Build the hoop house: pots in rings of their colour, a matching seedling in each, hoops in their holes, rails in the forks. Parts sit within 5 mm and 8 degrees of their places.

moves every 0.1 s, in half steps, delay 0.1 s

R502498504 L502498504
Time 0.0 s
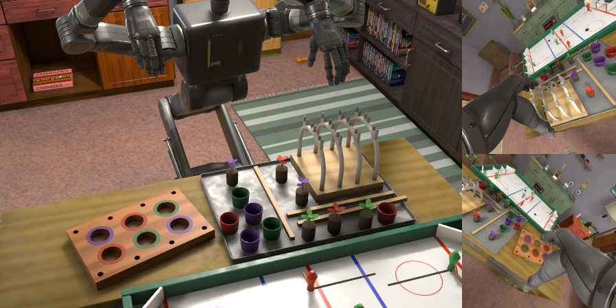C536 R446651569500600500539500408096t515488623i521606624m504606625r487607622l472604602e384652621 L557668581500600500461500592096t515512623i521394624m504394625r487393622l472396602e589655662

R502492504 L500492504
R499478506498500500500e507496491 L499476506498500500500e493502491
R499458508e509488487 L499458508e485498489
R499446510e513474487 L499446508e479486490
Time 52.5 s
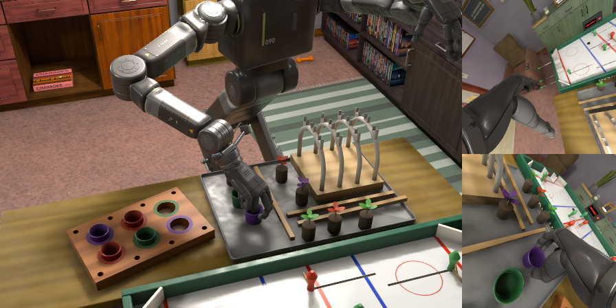C536 R509734518500600500580500440043t515517624i524575625m506575625r491541564l479539558e428666576 L618638551500600500450500587096t515512623i521394624m504394625r487393622l472396602e627639630

R484452499500508500500
R458442494500518500500r500500497l500500498
R431450488500528500500l500500498
R415466484500532500500
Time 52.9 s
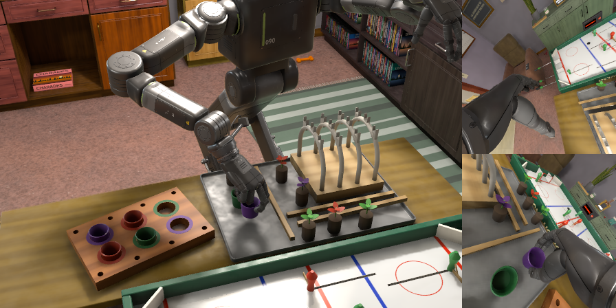C536 R507728517500600500578500437043t515517624i524575625m506575625r490540561l479539555e425663578 L618638551500600501450500587096t515512623i521394624m504394625r487393622l472396602e627639630

R409480482500536500500t501513498r500501497l500501498
R405486481500538500500
R405486481500538500500
R405486481500538500500r500501499l500501499
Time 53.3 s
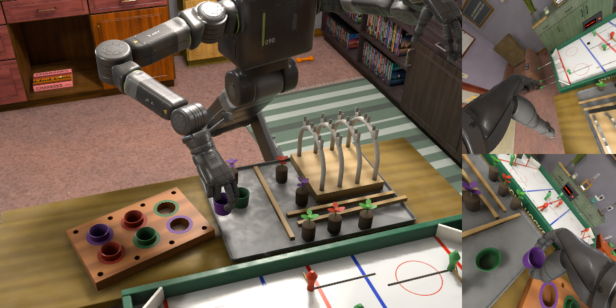C536 R487721513500600500558500418043t515517624i524575626m506574625r490541558l479540552e417658586 L618638551500600500450500587096t515512623i521394624m504394625r487393622l472396602e626639630

R407490482500536500500
R411500482500536502500
R431512488500528502500t502513498r500501499l500501499
R457526492500518502500
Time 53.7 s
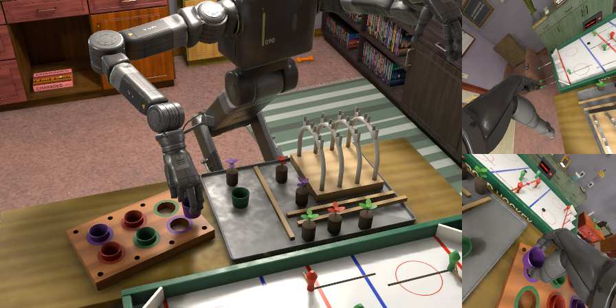C536 R468720509500600500535500406043t515517624i524575626m506574625r490542557l478541551e412654592 L618638551500600500450500587096t515512623i521394624m504394625r487393622l472396602e627639630

R480524498498508500500
R494514501
hold
hold
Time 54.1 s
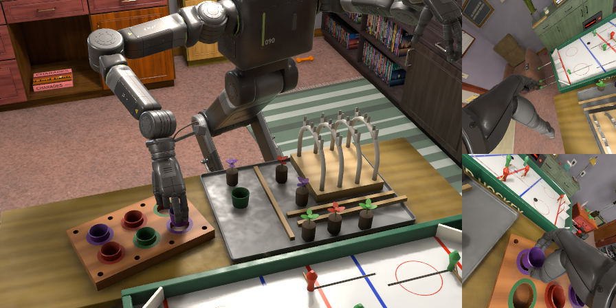C536 R462725507500600500527500404043t516517624i524575626m506574625r490542556l478542551e411654593 L618638551500600501450500587096t515512623i521394624m504394625r487393622l472396602e627639630

R500504502
R500514500
R500522500
R500524502
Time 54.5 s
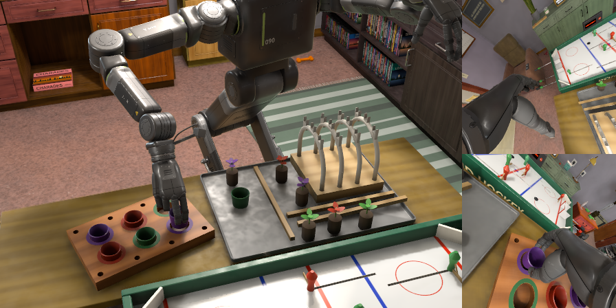C536 R461727507500600500527500404043t516517624i524575626m506574625r490542556l478542551e412655593 L618638551500600500450500587096t515512623i521394624m504394625r487393622l472396602e627639630

R500522502
R502520502
R502512502
hold
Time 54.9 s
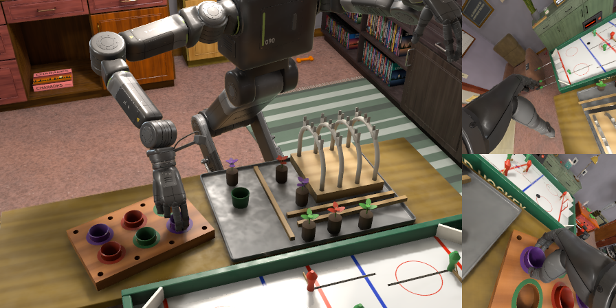C536 R461732507500600500527500404043t516517624i524575626m506574625r490542556l478542551e413656591 L618638551500600500450500587096t515512623i521394624m504394625r487393622l472396602e627639630

hold
R500496504
hold
Rt500506499i499496499m500497499
R502498502t501500500i500499500m500499500
R502500502t500499500i500501500m500501500
Rt500499500i500502500m500502500
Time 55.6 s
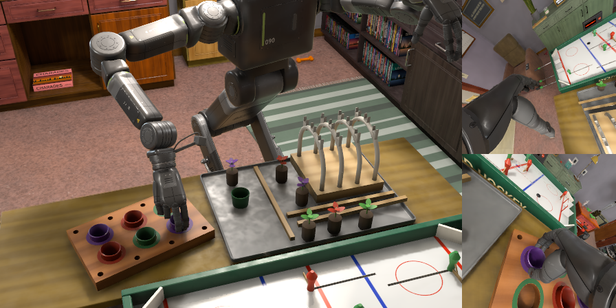C536 R461732507500600500527500404044t516515624i524575625m506574625r490542556l478542551e413656591 L618638551500600500450500587096t515512623i521394624m504394625r487393622l472396602e627639630

Rt500499500i500503500m500503500
R500496502t500498500i500503500m500503500
R500488502t500497500i500503500m500503500
R500472502t499499500i500503500m500503500r500500503l500499503
R509454509r500499504
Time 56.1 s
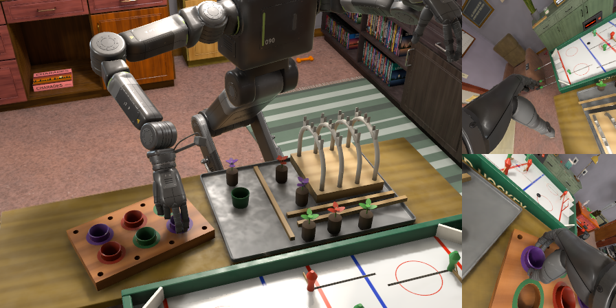C536 R461732507500600500527500404050t516513624i524579626m506578625r490542556l478542551e413656591 L618638551500600501450500587096t515512623i521394624m504394625r487393622l472396602e627639630

R526440520500498500500i500501500r500497504l501498506
R549442535500496500500t499497500i500504500m500504500r500499505l500499503
R570458551500494500500i500503500
R583476560500492500500r500500504l500500502
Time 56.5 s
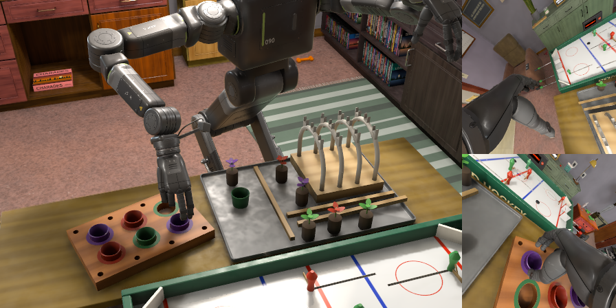C536 R466722510500600500528500404053t515512624i524581626m506581625r490540561l478540556e411654593 L618638551500600500450500587096t515512623i521394624m504394625r487393622l472396602e627639630

R587484562500492500500t500499500
R587486560502492500500r500500502
R587486562502490500500r500500502l500500501
R585492560500490500500
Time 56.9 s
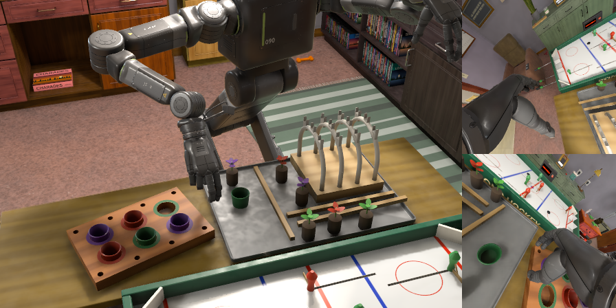C536 R483719522500600500533500406058t515510624i524583626m506584625r490540565l478540558e412655591 L618638551500600501450500587096t515512623i521394624m504394625r487393622l472396602e627639630

R579502557500492500500l501500501e523514468
R562514546l501499502
R538522528500496500500
R515524513
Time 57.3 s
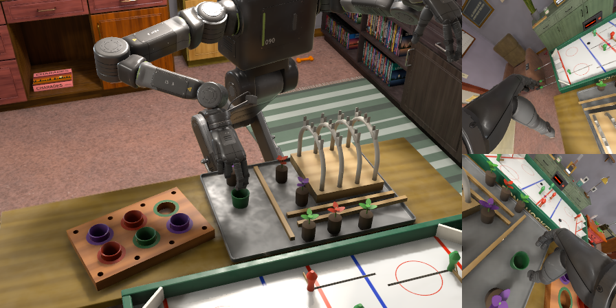C536 R499719533500600500538500408058t515510624i524583626m506584625r490540566l479540559e417658586 L618638551500600500450500587096t515512623i521394624m504394625r487393622l472396602e626639630

R503512506
hold
R500498502
R502498502
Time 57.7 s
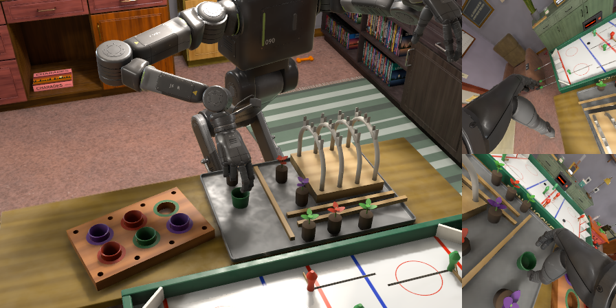C536 R501722534500600500539500408058t515510624i524583626m506584625r490540566l479539560e418659584 L618638551500600500450500587096t515512623i521394624m504394625r487393622l472396602e626639630

R502500502
R502510502
R500522502t500501500
R500534502i500499500m500499500
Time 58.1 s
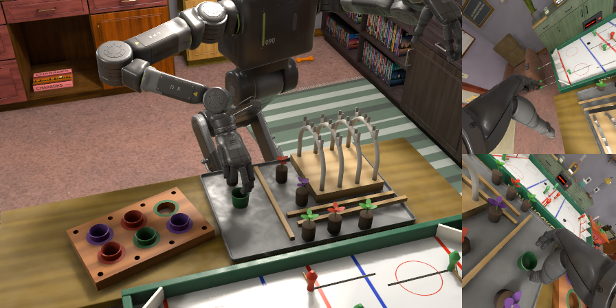C536 R501724534500600500539500408058t515510624i524583626m506584625r490540566l479539560e418659584 L618638551500600500450500587096t515512623i521394624m504394625r487393622l472396602e626639630

R500542502t500503500i500497500m500498500
R502540502t500505500i500495500m500495500
R502530502i500495500
R500514502t500504500i500495500m500495500
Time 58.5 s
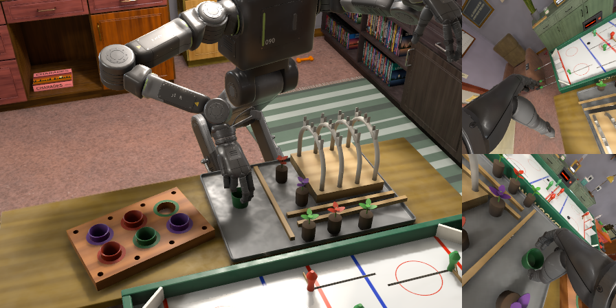C536 R501733534500600500539500408052t515513624i524580626m506581625r490540566l479539560e419662583 L618638551500600501450500587096t515512623i521394624m504394625r487393622l472396602e626639630

Rt500504500i500495500m500495500
Rt500504500i500495500m500495500
Rt500499500i500499500m500495500
Rt500502500i499499500m500499500
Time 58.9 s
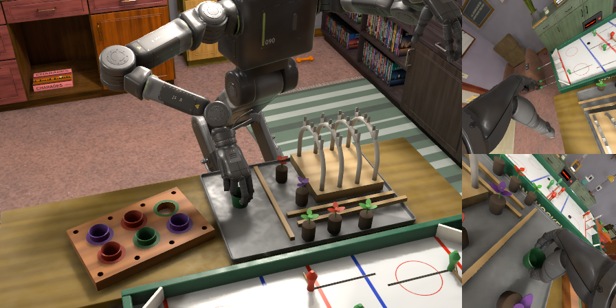C536 R501734534500600500539500408045t515515625i524575626m506576625r490540566l479539560e420662583 L618638551500600500450500587096t515512623i521394624m504394625r487393622l472396602e626639630

Rt500508499i499497499m500499499r500500498l500500498
Rt501513498i499494499m500498499r500500497
Rt501513498m500496499l501500497
Ri500493499m500494499r500500497l501501497
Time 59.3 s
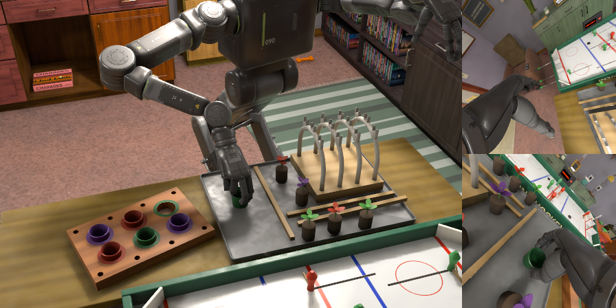C536 R501734534500600500539500408044t515517624i524575625m506576625r490540564l479539558e420662583 L618638551500600500450500587096t515512623i521394624m504394625r487393622l472396602e626639630

R502488502i499492499r500500497
R500472502l500500498
R484454499500508500500r500500497l500500498
R456444494500518500500
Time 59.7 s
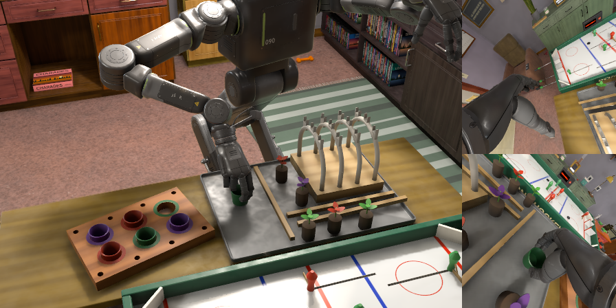C536 R501730534500600500539500408043t515517624i524575625m506575625r491540561l479540555e419662583 L618638551500600501450500587096t515512623i521394624m504394625r487393622l472396602e626639630

R431450488500526500500r499500497l500501498
R411466484500532500500
R403480481500536500500r500501498l500501498
R401486479500538500500
